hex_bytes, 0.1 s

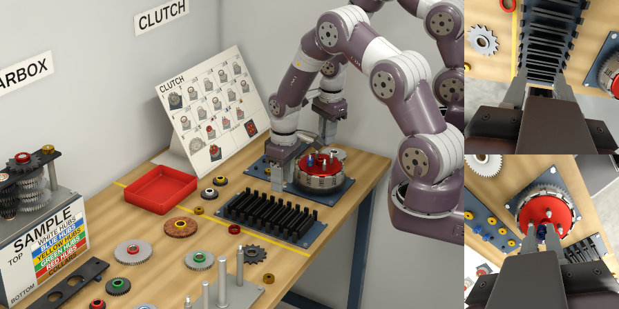R 267 867 1610, -1 100 1, 55 1 -84, 17. L 128 884 1401, 1 100 0, 53 0 84, 45. Base. Camera 1019, 0 50 87, 100 0 0

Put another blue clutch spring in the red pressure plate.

82482A829800800800E28800800800800800800852800800800
